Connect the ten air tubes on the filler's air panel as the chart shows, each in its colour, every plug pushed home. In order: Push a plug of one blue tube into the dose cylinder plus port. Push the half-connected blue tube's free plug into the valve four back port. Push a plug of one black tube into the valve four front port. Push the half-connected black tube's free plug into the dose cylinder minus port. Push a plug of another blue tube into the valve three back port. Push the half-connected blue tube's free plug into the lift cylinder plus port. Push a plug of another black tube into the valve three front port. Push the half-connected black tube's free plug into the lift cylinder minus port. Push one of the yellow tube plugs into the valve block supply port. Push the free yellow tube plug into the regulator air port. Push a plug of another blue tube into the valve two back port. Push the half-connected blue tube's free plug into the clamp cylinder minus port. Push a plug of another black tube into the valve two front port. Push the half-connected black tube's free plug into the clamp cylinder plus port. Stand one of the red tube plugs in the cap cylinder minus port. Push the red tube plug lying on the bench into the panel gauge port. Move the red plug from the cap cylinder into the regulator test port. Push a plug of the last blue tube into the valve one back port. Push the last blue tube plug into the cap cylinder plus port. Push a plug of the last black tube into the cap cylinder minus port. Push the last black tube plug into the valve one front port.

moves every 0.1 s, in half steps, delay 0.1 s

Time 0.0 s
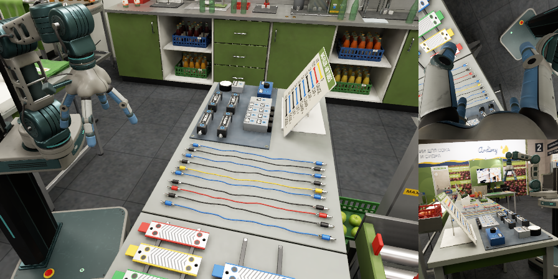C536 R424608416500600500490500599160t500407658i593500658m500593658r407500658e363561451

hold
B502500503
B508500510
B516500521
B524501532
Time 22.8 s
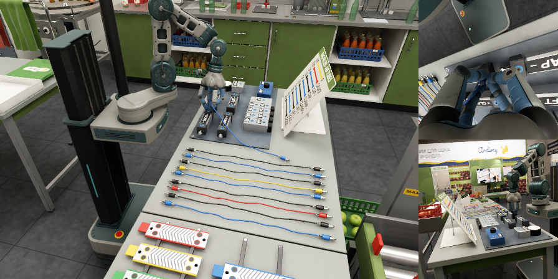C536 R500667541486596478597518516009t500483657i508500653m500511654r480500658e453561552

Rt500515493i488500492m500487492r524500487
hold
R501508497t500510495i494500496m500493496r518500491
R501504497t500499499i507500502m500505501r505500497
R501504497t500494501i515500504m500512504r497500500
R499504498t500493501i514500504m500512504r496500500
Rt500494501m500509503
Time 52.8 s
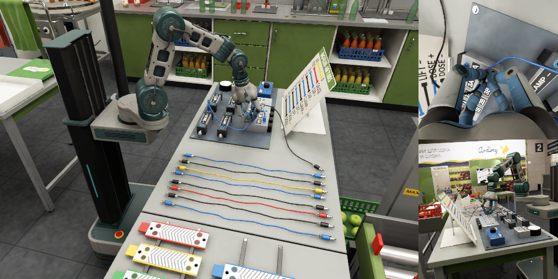C536 R543665517525597503425518563010t500480657i509500653m500509653r483500657e466565498

R500508500i483500489m500483489r526500484
R498512501t500519490i482500488m500482488r527500483
R498514501t500521488i479500485m500479485r530500480
R499516498t500523487i477500483m500477483r532500478
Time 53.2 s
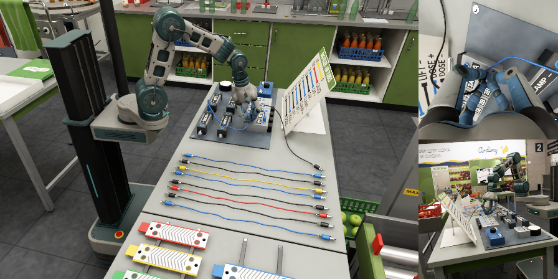C536 R543666517526596503425518563010t500480656i509500653m500509653r483500656e467565499

R499518498i477500484m500477484
R497520499
R497522499
hold
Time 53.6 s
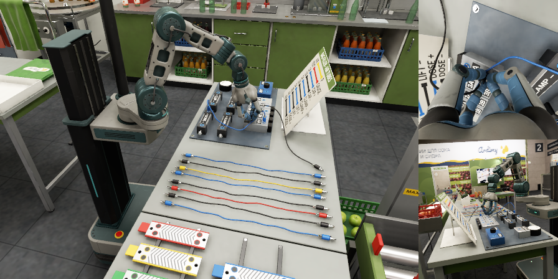C536 R543667517527596503425519563009t500480656i509500653m500509653r484500656e467565499

hold
hold
R497516499
hold
R497518499
R497520499
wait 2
R497512499t500519491i482500488m500482488r527500484
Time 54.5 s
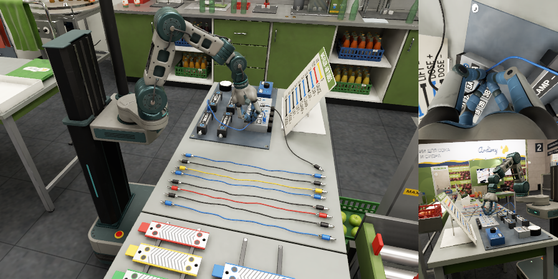C536 R543668517528596503425519563009t500480656i509500653m500509653r484500656e467565499

R497506499t500517492i484500490m500484490r524500486
Rt500512494i491500494m500491494r518500490
R499506498t500504498i504500501m500504501r504500497
Rt500497501i513500504m500514504r494500501
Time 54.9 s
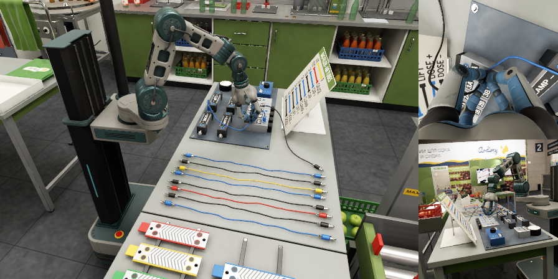C536 R543667517526596503425518563012t500479657i510500653m500510653r483500656e467565499

R500506500t500496501i513500504m500514504r493500501
Rr493500501
R500500500t500494500i511500502m500510502r491500501
R498480501500508500500t500495500i511500502m500511502r495500500
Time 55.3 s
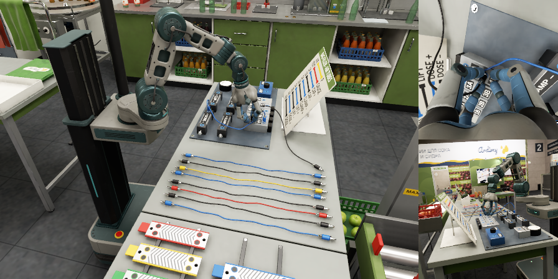C536 R543667517526597503425518563027t500475657i520500656m500521656r475500657e467565499

R498454501500520500500t500495500i511500502m500510502r498500500
R498430501500538500500t500499500i504500501m500504501
R500422500500556500500t500501500i499500500m500499500
R500428500499566503500t500502500
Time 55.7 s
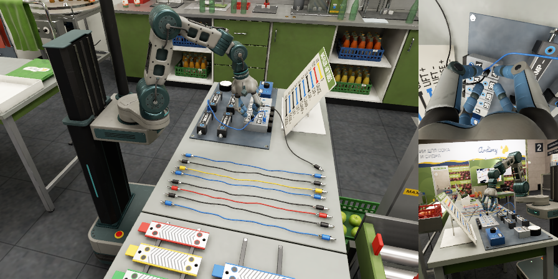C536 R542654517526596496444518581039t500471657i529500658m500529658r473500657e462563500

R502440499501568506500
R505452496505570511500
R507462492508570514500
R509470487511568515500
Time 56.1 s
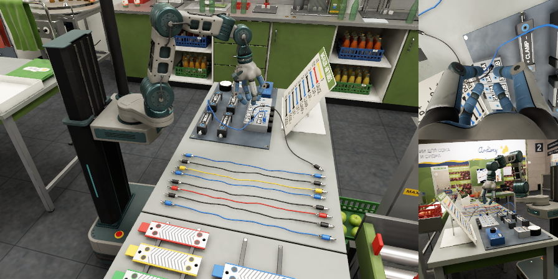C536 R543643516515598489490513599036t500473657i527500657m500527657r473500657e466563504

R511476484513568514500
R512480482516566512500
R513484479518566512500
R515488474521566508500
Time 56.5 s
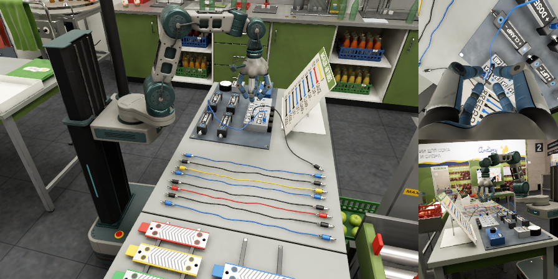C536 R545638512502600496538503592036t500473657i527500657m500527657r473500657e473565503

R518492472522566505500
R517494468522566501500
R517496468523566498500
R518498466524566496500
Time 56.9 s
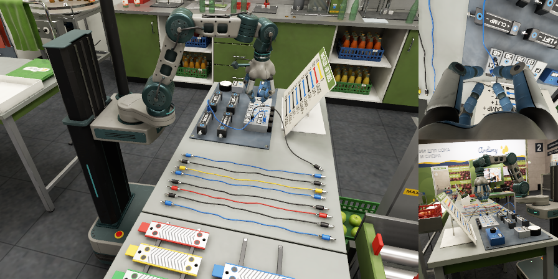C536 R549637506502599511578492562036t500473657i527500657m500527657r473500657e477566497

R520500462525566493500
R520502462526564490500
R521502460523564488500
R524504456522566486500
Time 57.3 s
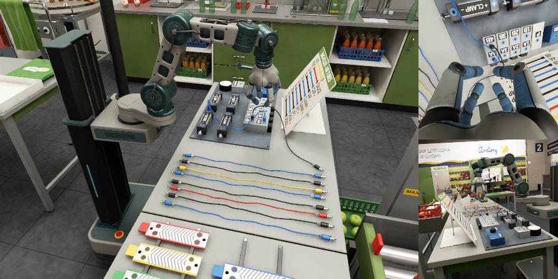C536 R555637498519595524597478510036t500473657i527500657m500527657r473500657e475566492

R526504455519566483500
R525506454515564480500
R527508453514564476500
R530508449511566475500
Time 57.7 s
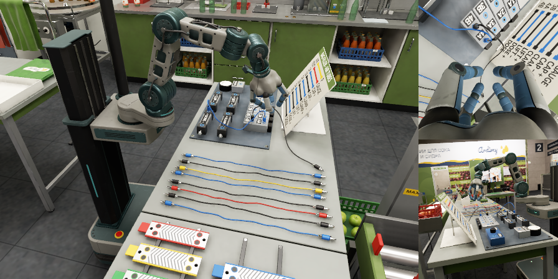C536 R561638489541589522588467467035t500473657i527500657m500527657r473500657e468564491

R531510447506566475500e468492512
R531512447504566474500
R532516444501566473500
R536518444497566473500
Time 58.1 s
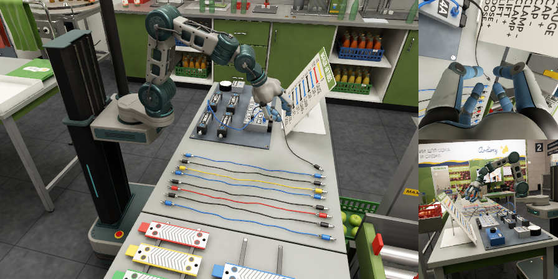C536 R568640477562578500555457429035t500473657i527500657m500527657r473500657e464563494

R539520441493566475500
R539522436489566476500
R539526434488566477500
R541530435484564479500
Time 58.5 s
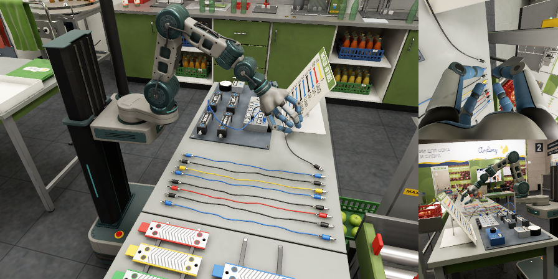C536 R577645462566566465508448415035t500473657i527500657m500527657r473500657e475564501

R541534435484558483500
R538542439489536490500
R532548444493514494500
R518548457
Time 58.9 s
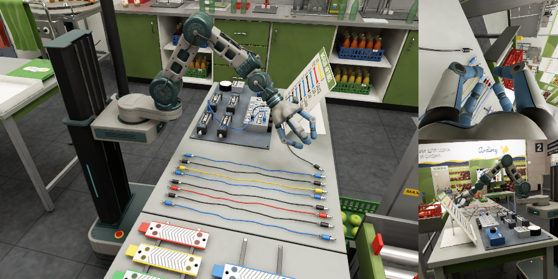C536 R585654449559558444480443420035t500473657i527500657m500527657r473500657e494573503

R512544477
R506526493
hold
hold
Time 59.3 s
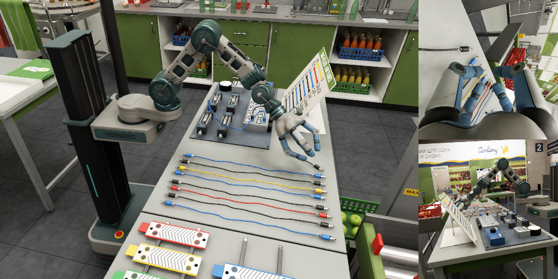C536 R587660445559557443480442421035t500473657i527500657m500527657r473500657e498576501

R500500500
R503502503
R520510511500504500500
R541518523500506500500
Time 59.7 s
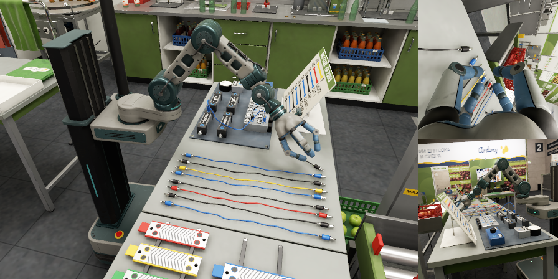C536 R588660446559557442479442421035t500473657i527500657m500527657r473500657e500577502

R555534530501510502500
R556544527499512503500
R543552518498510501500
R526556508
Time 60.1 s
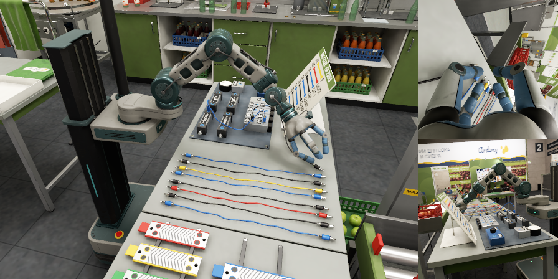C536 R599669452553558438474442423035t500473657i527500657m500527657r473500657e511589508

R511546500499502498500
R504534498t500505500i495500500m500495500r505500500
R501524502
R500518500t500505500i495500500
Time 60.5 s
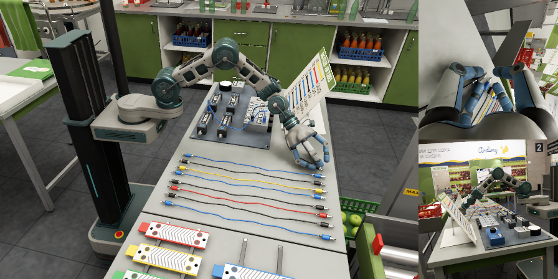C536 R601677452553557437473442424029t500477657i524500657m500524657r476500657e515595508

R499516498t500505500i495500500m500495500r504500500
R499518498t500499501i495500500m500495500r498500501
R499518498t500501500i497500499m500497499r501500500
Rt500505497i491500495m500491495r508500496
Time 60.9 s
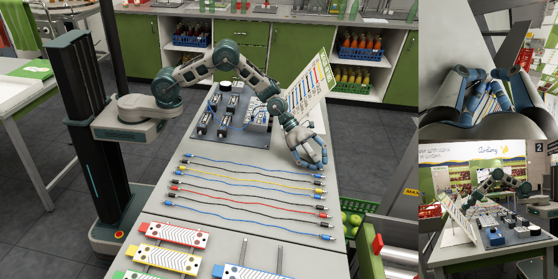C536 R601678452554556437472441424020t500480657i519500657m500519657r480500656e516596508

Rt500509495i485500492m500486492r515500493
Rt500510494i485500491m500485491r517500491
R500512500i490500494m500490494r516500492
R498492501t500509496m500493496
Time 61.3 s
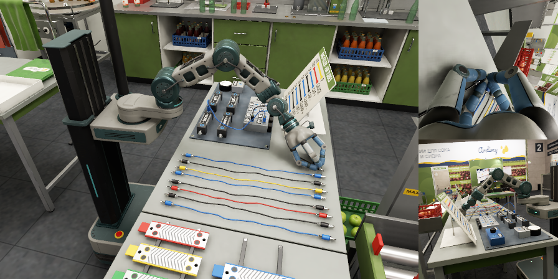C536 R601678452553557437472442424010t500482655i510500652m500510652r482500655e516596508

R498472501r515500493
R499470498t500508497i496500498m500496498r513500494
Rt500504498i502500501m500501501r507500497
Rt500503499i503500502m500503502r506500498
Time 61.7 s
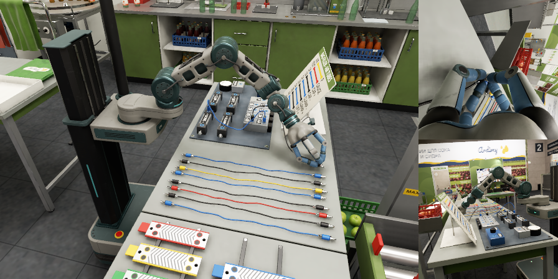C536 R600674452553557438473442423011t500481656i510500652m500511652r481500656e514593508

hold
R500498500
R500494500t500505498
R498474501506500504500
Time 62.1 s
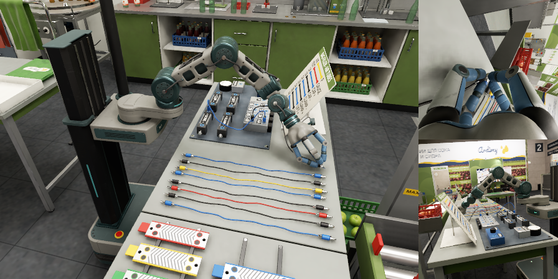C536 R601674452553557438473442423014t500480656i513500654m500513654r480500656e514593508

R496448502513500509500
R485418505524500520500t500505498i498500499m500498499r509500496
R469404514533500529500t500507497i496500498m500496498r511500495
R443408525543496538500t500508497i494500497m500494497r513500494
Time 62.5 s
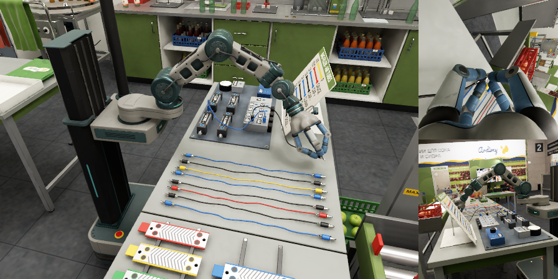C536 R597659453544573448480451415013t500481656i512500653m500512653r481500656e506583506

R420426536549490541500t500510496i493500496m500492496r515500493
R402446540548486544500t500511495i491500495m500491495r517500491
R394462543544484544500t500512494i490500494m500490494r519500490
R393474546540484541500t500512494
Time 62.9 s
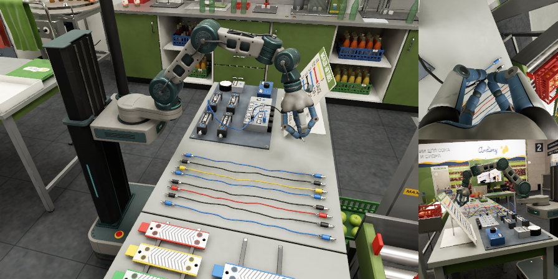C536 R577647462521595478499478402009t500482656i510500652m500510652r481500656e496575500

R389482546537486538500r519500490
R386488544534486537500
R389492545532486536500
R390494547529484535500
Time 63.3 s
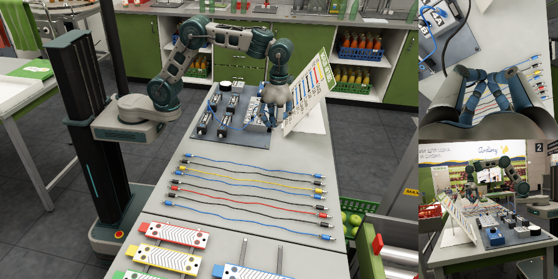C536 R553644472497600502513503401009t500482656i510500652m500510652r482500656e488570496

R388496548526484534500
R386498549524484533500
R386502549522484534500
R385506552519482533500
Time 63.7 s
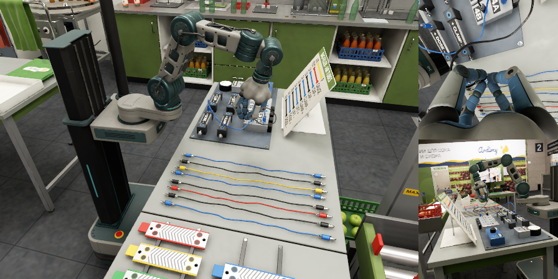C536 R528643483473595516521522405009t500482656i510500652m500510652r482500656e482568498

R386508553518482531500
R389508550517482532500
R398510550516480530500
R416514547510478522500
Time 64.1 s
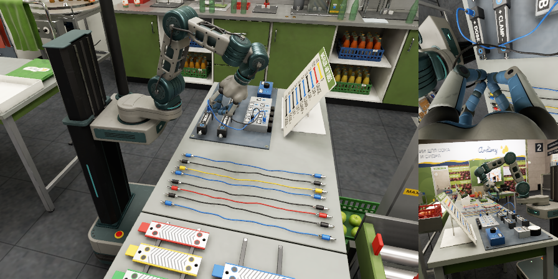C536 R505644494451585520528537412009t500482656i510500652m500510652r482500656e475564501

R431520537506480513500e464494473
R452532526504482505500
R474540516503486501500
R488532508502492499500
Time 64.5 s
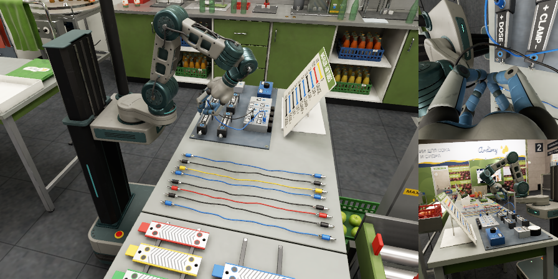C536 R494649499444582514538540417009t500482656i510500652m500510652r482500656e469564494

hold
Rt500511495i492500496m500492496r517500491
Rt500506497i498500499m500498499r511500495
R501500502t500504499i501500501m500501501r508500497
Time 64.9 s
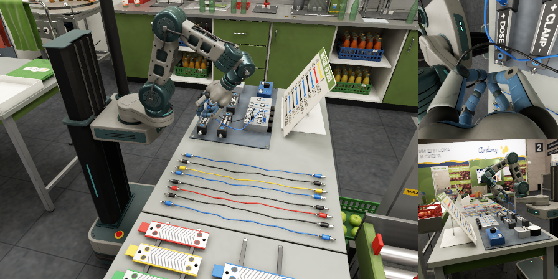C536 R493651500444582514539541417009t500482656i510500653m500510653r481500656e469564493

R504508518t500505498r509500496
R509518540i499500500m500499500
R513534543m500498499
R509548531
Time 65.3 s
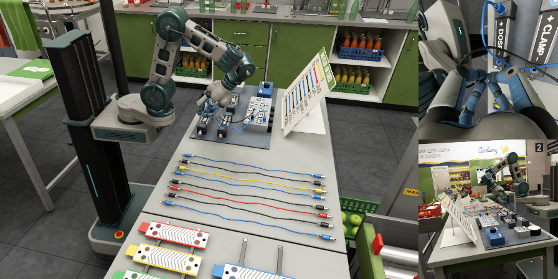C536 R495655506444582514539541417012t500481657i511500654m500512654r481500657e472565496

R503548516499500498500t500508497i496500498m500496498r512500495
R501538506t500509496i493500497m500493497r515500493
R501524502t500511495i491500495m500491495r517500491
R500512500t500512494i489500494m500489494r520500490
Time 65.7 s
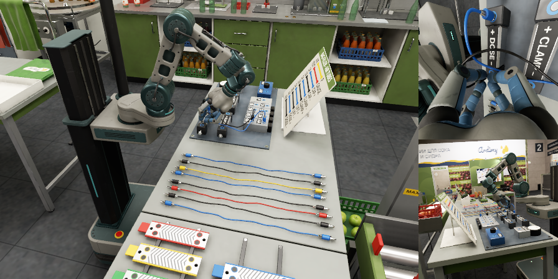C536 R495664508444582514539540417009t500482657i510500653m500511653r481500657e476566496

R500508500t500509496i495500497m500495497r514500493
R500506500t500506498i499500500m500499500r510500496
R499506498
R499504498m500498499
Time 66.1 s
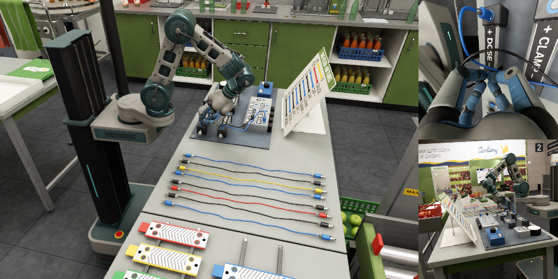C536 R496665508445582514539540417010t500482657i511500654m500511654r480500657e477567496

R500504500r512500495
R501506502t500504498i494500497m500494497r507500497
Rt500497502i505500503m500505503r496500503
Rt500498501i502500501m500502501r498500501
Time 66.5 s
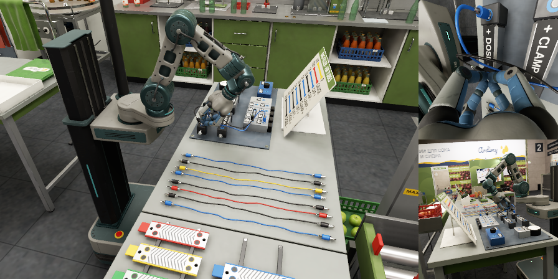C536 R495666508445582514539540417006t500487655i511500654m500512654r488500655e477567496

Rt500503499i496500498m500496498r505500498
Rt500498501i504500502m500502502r497500502
R504494498499500498500
R510482493498500496500
R515472485499500494500t500491501i510500501m500510501r489500501
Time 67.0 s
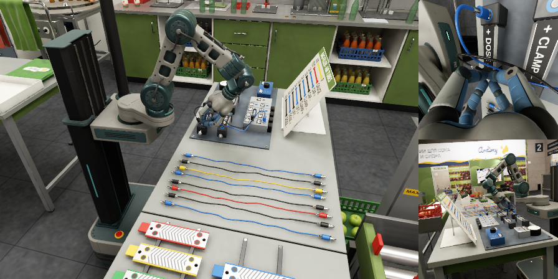C536 R496665508445583513540539417012t500484657i515500657m500515657r485500657e476566496

R514466478499500494500r491500500
R511462475498500495500t500490500i510500500m500510500r490500500
R506462475498500495500m500506500
R505464476t500497500
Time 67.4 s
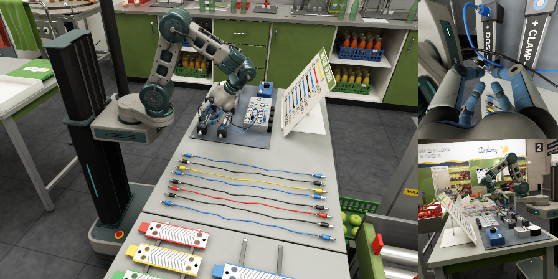C536 R499658503450585512542537417031t500475657i524500657m500525657r475500657e471565495

R503470477499500498500
R502482486499500498500
hold
R499498498
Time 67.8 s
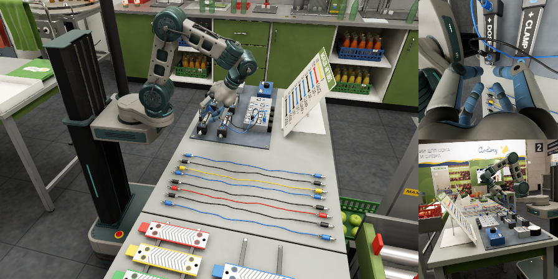C536 R500652499452587512542535416035t500473658i527500657m500527657r473500658e468564494

hold
R500500500
R496502502499506498500
R491504504498518495500
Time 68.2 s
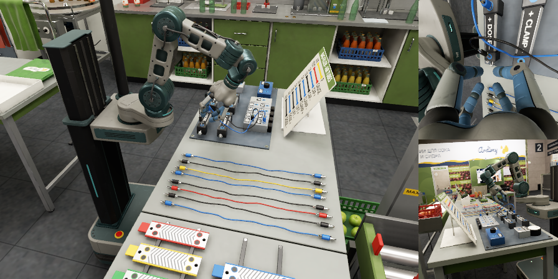C536 R499653499452587513541535416035t500473658i527500657m500527657r473500658e468564494

R483506506497528493500
R481506506498534490500
R481506506497536488500
R480506505497536488500
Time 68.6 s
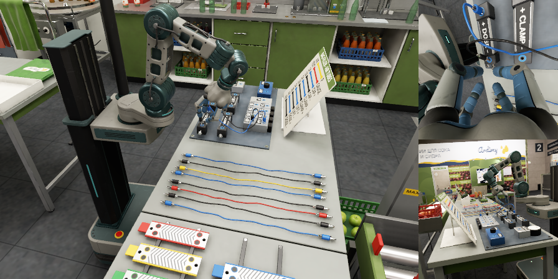C536 R496654501462590521522531407035t500473658i527500657m500527657r473500658e459562495

R483506506498536490500
R485506505496536491500
R485506505495536489500e445500509
R485506505497536488500
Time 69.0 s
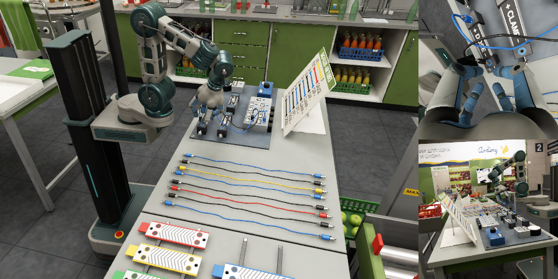C536 R493656502476593526499527404035t500473658i527500657m500527657r473500658e448561497

R484504503498536490500
R486506504498536490500
R488506503495534489500
R490504502496532491500e444510501
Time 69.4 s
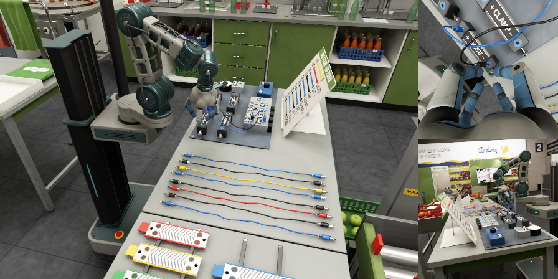C536 R490657503491595528475526407035t500473658i527500657m500527657r473500658e436563502

R492504501496532491500e439504462
R492506501498534490500e435500439
R490504502498534490500e435500439
R491504504497536488500e439500446
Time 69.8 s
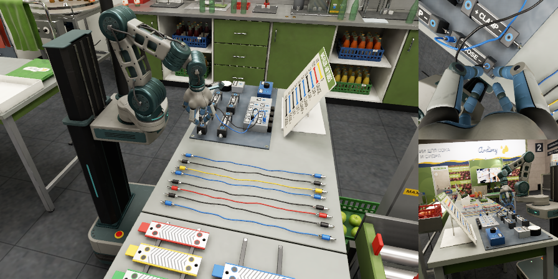C536 R489658503505596526454525415035t500473658i527500657m500527657r473500658e423563491

R493504503497536488500e445498455
R495504502497536488500e452498462
R496504502497534488500
R497502503498530490500
